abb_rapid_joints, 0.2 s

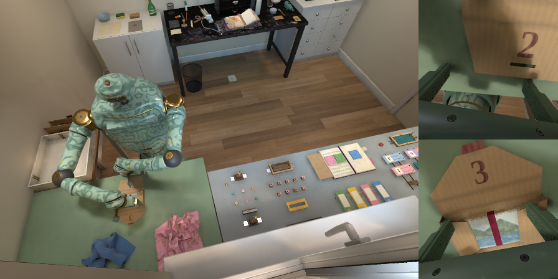R joints 85 28 -85 92 115 -108 -81, 499 -117 31, -11 1 -99, -2 -100 -1, 110. L joints 94 -5 -106 100 115 -93 125, 313 -77 16, -13 5 -99, -15 -99 -3, 110. Torso joints 246. Base. Camera 918 304 1203, -54 8 -84, 20 98 -4
T_ROB_R: MoveAbsJ [84.5,28.5,-85.4,92.3,115.4,-108.3,-80.6], vmax, fine, tool0;
T_ROB_R: g_MoveTo 109.9;
T_ROB_L: MoveAbsJ [93.9,-5.0,-105.8,100.2,115.3,-92.6,124.8], vmax, fine, tool0;
T_ROB_L: g_MoveTo 110.0;
Set_torso [246.3];
Set_base [0.0,0.0,0.0];

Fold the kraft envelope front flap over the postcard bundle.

T_ROB_R: MoveAbsJ [84.3,28.3,-85.6,92.0,115.2,-108.3,-80.6], vmax, fine, tool0;
T_ROB_R: g_MoveTo 110.0;
T_ROB_L: MoveAbsJ [93.5,-4.9,-105.8,98.8,115.3,-92.7,123.5], vmax, fine, tool0;
